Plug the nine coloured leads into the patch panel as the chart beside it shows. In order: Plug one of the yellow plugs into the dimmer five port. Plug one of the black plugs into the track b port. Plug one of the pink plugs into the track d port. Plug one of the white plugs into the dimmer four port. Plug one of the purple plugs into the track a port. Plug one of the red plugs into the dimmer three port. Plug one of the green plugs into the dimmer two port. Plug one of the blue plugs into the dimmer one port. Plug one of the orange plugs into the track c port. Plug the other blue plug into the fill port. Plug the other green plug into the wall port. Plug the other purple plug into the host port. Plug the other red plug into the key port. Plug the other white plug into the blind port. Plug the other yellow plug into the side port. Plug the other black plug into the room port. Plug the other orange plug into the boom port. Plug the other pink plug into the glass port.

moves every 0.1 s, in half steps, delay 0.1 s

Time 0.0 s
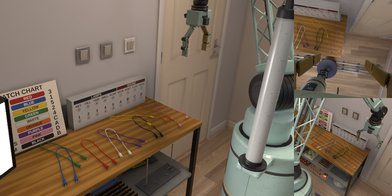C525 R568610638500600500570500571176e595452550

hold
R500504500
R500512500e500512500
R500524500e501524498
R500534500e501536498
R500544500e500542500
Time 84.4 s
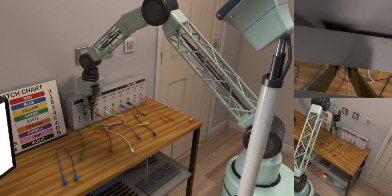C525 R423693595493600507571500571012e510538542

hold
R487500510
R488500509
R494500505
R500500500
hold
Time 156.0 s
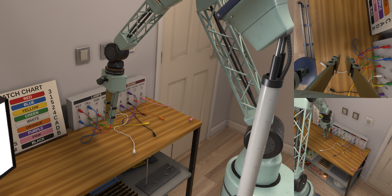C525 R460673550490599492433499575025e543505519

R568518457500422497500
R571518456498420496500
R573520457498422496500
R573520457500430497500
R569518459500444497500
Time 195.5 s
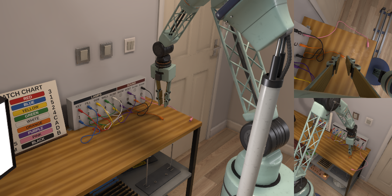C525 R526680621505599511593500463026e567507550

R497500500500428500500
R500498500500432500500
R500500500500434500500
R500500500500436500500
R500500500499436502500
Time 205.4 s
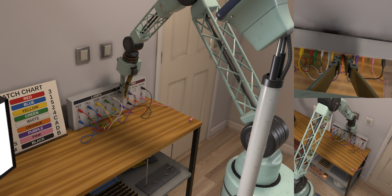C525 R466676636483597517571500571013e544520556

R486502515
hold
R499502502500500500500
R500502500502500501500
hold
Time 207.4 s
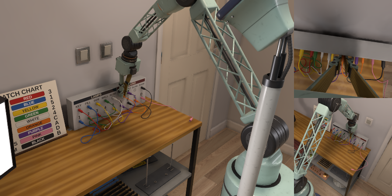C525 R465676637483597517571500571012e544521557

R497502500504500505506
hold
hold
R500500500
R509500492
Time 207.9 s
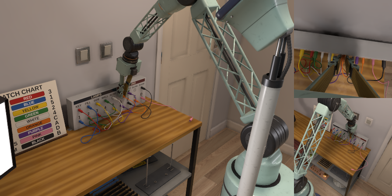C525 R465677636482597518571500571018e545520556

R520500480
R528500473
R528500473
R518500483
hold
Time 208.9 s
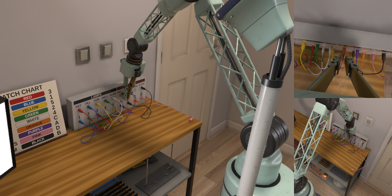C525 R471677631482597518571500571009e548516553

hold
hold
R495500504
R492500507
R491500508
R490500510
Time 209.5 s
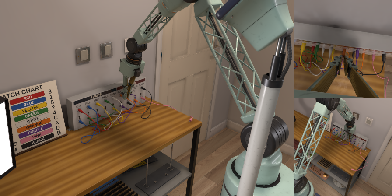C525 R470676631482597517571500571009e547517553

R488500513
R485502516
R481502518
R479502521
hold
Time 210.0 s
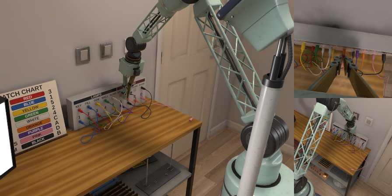C525 R470676632484597516571500571009e546518554

R479502521
hold
hold
R490502510
R499502502
R500502500
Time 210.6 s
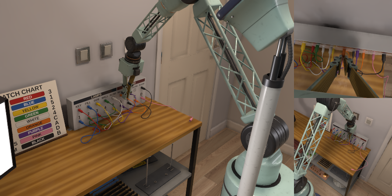C525 R470676632483597516571500571009e547517553

hold
hold
R500500500
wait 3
R500500500500500500517
hold
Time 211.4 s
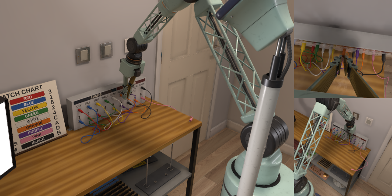C525 R470676631482597518571500571009e548517553

hold
hold
R501492498
R504474495
R519456482
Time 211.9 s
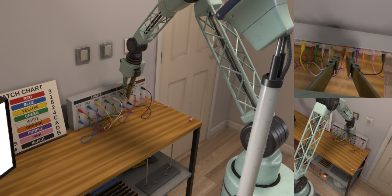C525 R471674631482597518571500571026e549515552

R544450456500498500500
R568458441500488500500
R580480448500472497500
R585500461496458495500
R583508473495452494500
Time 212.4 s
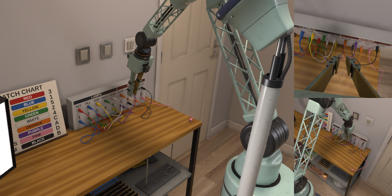C525 R487667619479597516557499582026e563504542

R579508485494452495500
R572512495495452494500
R571514499496450495500
R578516499498446493500
R585516504498442493500
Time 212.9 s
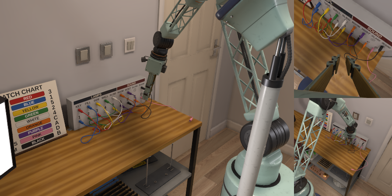C525 R505669617478597505519499598026e573502546

R588518504498440493500
R593518503499436492500
R599520502500434493500
R605520504502430491500
R612522505502426491500
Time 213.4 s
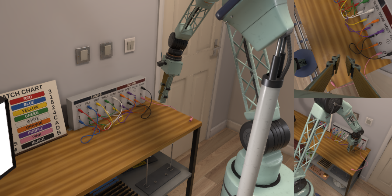C525 R533674618483598493456499590026e582503553

R616522506504422491500
R621522507504420491500
R615520504504428491500
R600518504503448492500
R578514504502468494500
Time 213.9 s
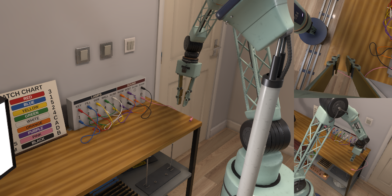C525 R559679619491599489413498549026e592504558

R555510504502486494500
R533508503502494494500
hold
R502500501
hold
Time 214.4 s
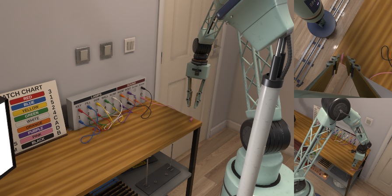C525 R570681620494599489408499539026e595504559

hold
hold
R502522504500502500500
R505544506500504500500
R506570509500506500500
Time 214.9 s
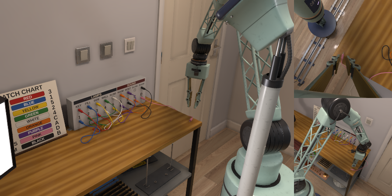C525 R570685620495599489409500541026e594506562

R504578508500506500500
R504576505500504500500
R502562501
R501542498
R500530500
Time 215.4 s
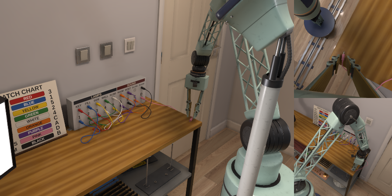C525 R571701621495599488410500543026e591515576

R502514501
hold
R500502500500502500490
R500502500500502500490
R500502500500500500490
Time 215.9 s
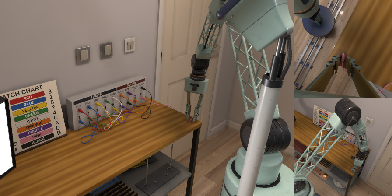C525 R571704622495599489410500544024e590516577

R500502500500500500490
R500500500500500500484
hold
hold
hold
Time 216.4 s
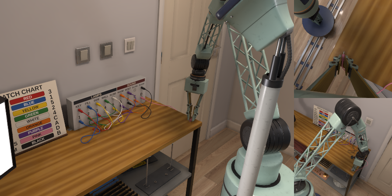C525 R571704622495599489410500544012e590516577

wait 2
R500476500
R496450499500504500500
R474420505500526500500
R448412513500548500500
R424428517498562499500
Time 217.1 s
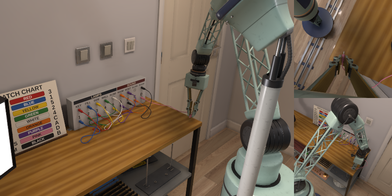C525 R567692623493599491416499555012e591509566

R410456519499568502500
R403474522499572502500
R406476521499570504500
R407480520501568506500
R410482519502566504500
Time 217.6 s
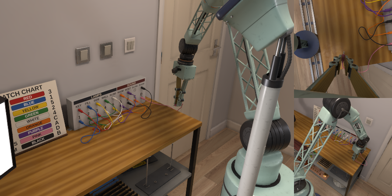C525 R542681628490599496470501595012e582508561

R411482521502566504500
R414482520500564503500
R417482523500562503500
R418486525500560503500
R420488529502560504500
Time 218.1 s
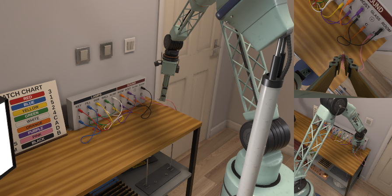C525 R522676633489599502522500598012e572510559

R418490535503560502500
R412494546503560502500
R410500555502556501500
R420504559500536503500
R432506559502516504500
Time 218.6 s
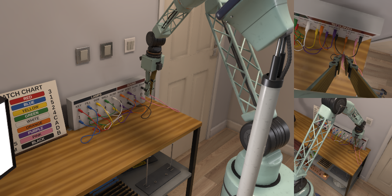C525 R500675645493600507568500573012e558518564

R452508546
R469508531
R486502515
hold
hold
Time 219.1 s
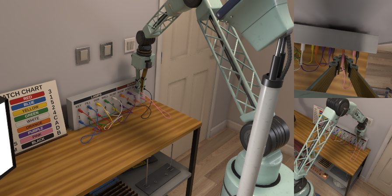C525 R490676654492599508571500571012e554523569

R500500500
hold
hold
hold
R500502500503500502500
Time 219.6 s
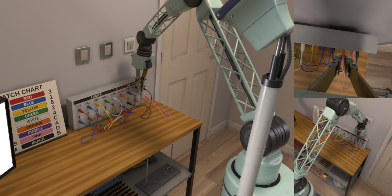C525 R490676654491599508571500571012e554523569

R500504500508500506500
R500504500512500511500
R500502500512500511500
R499500502508500509500
R495500506
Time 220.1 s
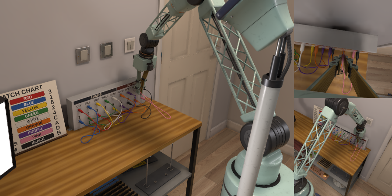C525 R490677654484597516571500571012e557520566

R494500508
R491500508
R492500507
R491500508
R491500508
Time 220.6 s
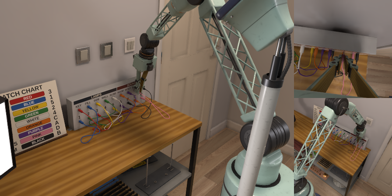C525 R489677655484597516571500571012e556521567

R490500510
R489500512
R486500512
R483500515
R482500517
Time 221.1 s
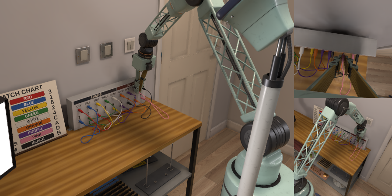C525 R488677656485598515571500571013e555522568

R485500516
R482502517
R486502512
hold
hold
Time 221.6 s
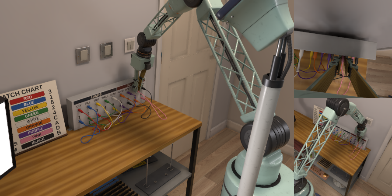C525 R486677658485598515571500571012e554523569

R486502515
R483502515
hold
R483502515
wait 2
R491502508
R499500502505500504510
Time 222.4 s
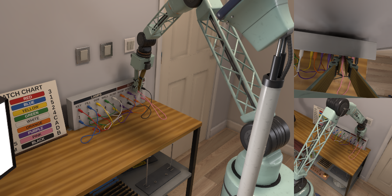C525 R486677658486598514571500571012e554523569

R500500500505500504506
hold
hold
R500500500
R510500490
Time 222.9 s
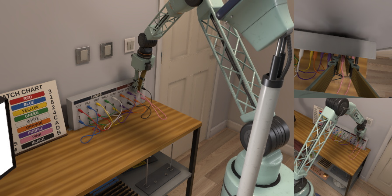C525 R486677658484597517571500571018e555522568

R521500479
R529500472
R528500473
R518500483
hold
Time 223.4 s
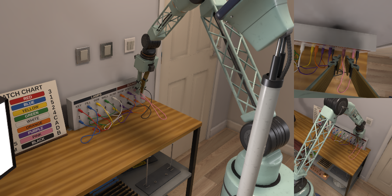C525 R492677652483597517571500571018e558518564

R500500500
R500500500498500499491
hold
hold
hold
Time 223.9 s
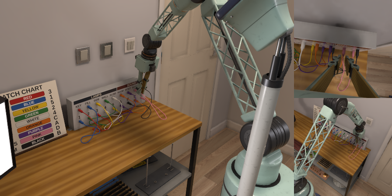C525 R492677652484597517571500571009e558518564

hold
hold
R496500502
R492500507
R491500508
R491500508
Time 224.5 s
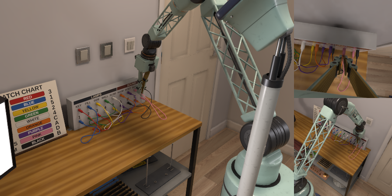C525 R491677653484597516571500571009e558519565

R489500512
R486500515
R484500518
R480502520
R480502520
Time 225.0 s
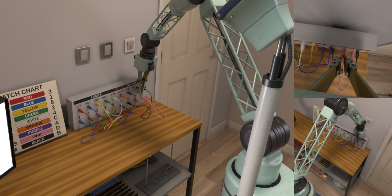C525 R491676653486598514571500571009e557520566

hold
hold
R490502510
R499502502
R501502498
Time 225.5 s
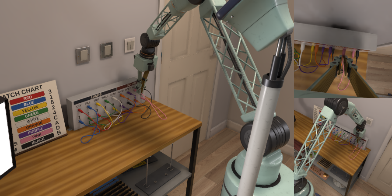C525 R491677653485598515571500571009e557519565

hold
hold
R500500500500500500517
hold
hold
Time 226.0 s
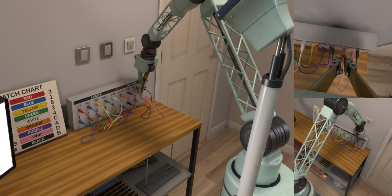C525 R491677653484597517571500571015e558519565

hold
R500496500
R504476498
R510452490
R529430472
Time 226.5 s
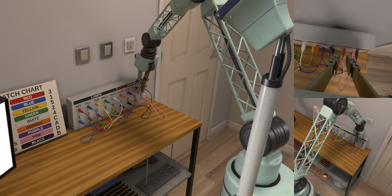C525 R492672652484597517571500571026e560516562

R545424454500500500540
R562428439500500500540
R567438433498500499540
R567450433496500499534
R560456440
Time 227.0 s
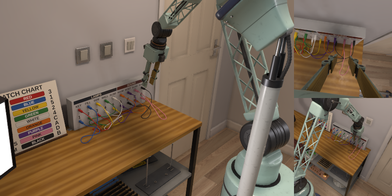C525 R507654637482597518571500571064e575501544

R546468457497500498500
R530478470
R514492485
hold
hold
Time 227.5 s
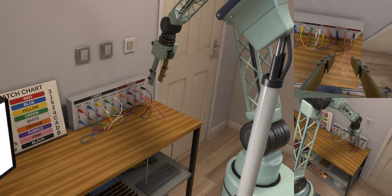C525 R514649630483597517571500571070e581497536

hold
hold
R500500500
hold
hold
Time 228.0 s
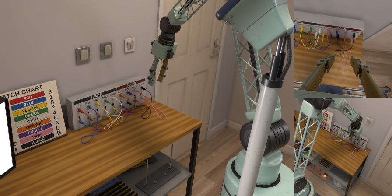C525 R514649630483597516571500571070e581497537

hold
hold
hold
hold
hold
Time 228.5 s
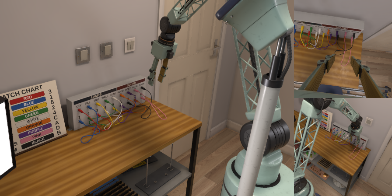C525 R514649630484597516571500571070e581497537

done
